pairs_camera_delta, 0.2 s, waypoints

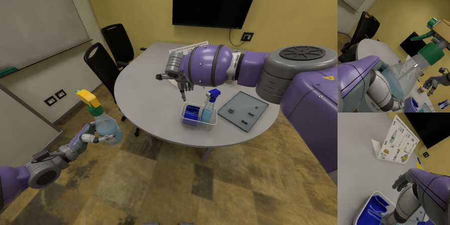R 92 -100 599, 25 71 66, 29 -71 65, 70, tips 15 6 124, 21 90 126, 4 91 125, -12 91 122. L -235 64 461, 93 -16 33, 35 70 -63, 61, tips 16 -11 124, 21 -89 127, 4 -86 125, -13 -88 121. Base. Head 0 48. Camera 588, 0 -67 -74

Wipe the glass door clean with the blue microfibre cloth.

R: position x=+7 y=+18 z=+16 rotation rx=+0.4 ry=-0.1 rz=+0.0 grip=+1 thumb thumb_x=+0 thumb_y=-2 thumb_z=+0 index index_x=+0 index_y=+0 index_z=+0 middle middle_x=+0 middle_y=-1 middle_z=+0 ring ring_x=+0 ring_y=+0 ring_z=+0 | L: position x=+0 y=+0 z=-1 rotation rx=+0.0 ry=+0.0 rz=+0.1 grip=-15 thumb thumb_x=+3 thumb_y=-49 thumb_z=-16 index index_x=+0 index_y=+22 index_z=+0 middle middle_x=+1 middle_y=+21 middle_z=-5 ring ring_x=+1 ring_y=+8 ring_z=+0 | base forward=+0 left=+0 turn_left=+0.0 | head pan=+0.0 tilt=-0.1
